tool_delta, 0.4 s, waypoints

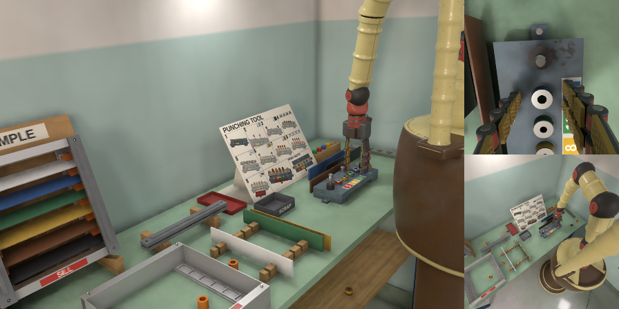R 430 600 1493, 0 100 0, 73 -1 -68, 56. Base. Camera 1483, -2 33 94, 100 7 0

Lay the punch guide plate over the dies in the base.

R514497444500500524500 B500500500
